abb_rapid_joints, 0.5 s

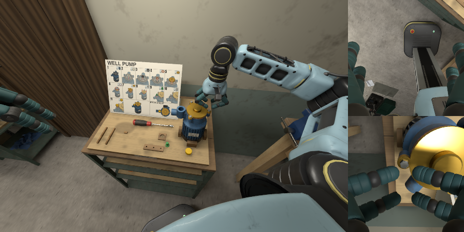R joints 92 76 -82 116 95 -99 -19, 410 -322 1021, 0 0 -100, 50 86 0, 13, tips 19 -15 110, 19 14 109, -19 14 109, -19 -14 109. L joints 152 49 -116 109 -46 100 -35, 362 196 1205, 0 0 -100, 0 -100 0, 112, tips 19 66 131, 19 -66 131, -19 -66 131, -19 66 131. Torso joints 694. Base. Head -24 49. Camera 124 -33 1392, 60 -27 -75, -41 -91 0
T_ROB_R: MoveAbsJ [92.5,76.1,-81.7,116.3,95.4,-99.2,-19.2], vmax, fine, tool0;
T_ROB_R: g_MoveTo 12.7;
T_ROB_R: Set_thumb [18.6,-14.5,109.5];
T_ROB_R: Set_index [18.6,14.4,109.4];
T_ROB_R: Set_middle [-18.6,14.4,109.0];
T_ROB_R: Set_ring [-18.6,-14.1,109.3];
T_ROB_L: MoveAbsJ [152.3,49.2,-116.1,109.5,-46.4,100.4,-34.8], vmax, fine, tool0;
T_ROB_L: g_MoveTo 111.7;
T_ROB_L: Set_thumb [18.6,66.1,131.0];
T_ROB_L: Set_index [18.6,-66.1,131.0];
T_ROB_L: Set_middle [-18.6,-66.1,131.0];
T_ROB_L: Set_ring [-18.6,66.2,131.0];
Set_torso [694.1];
Set_base [0.0,0.0,0.0];
Set_head [-24.1,48.7];

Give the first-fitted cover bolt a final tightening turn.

T_ROB_R: MoveAbsJ [90.9,77.0,-82.5,116.7,94.0,-97.2,-17.8], vmax, fine, tool0;
T_ROB_R: g_MoveTo 12.8;
T_ROB_R: Set_thumb [18.6,-14.4,109.6];
T_ROB_R: Set_index [18.6,14.3,109.4];
T_ROB_R: Set_middle [-18.6,14.3,109.7];
T_ROB_R: Set_ring [-18.6,-14.4,109.5];
Set_base [0.1,0.0,0.0];
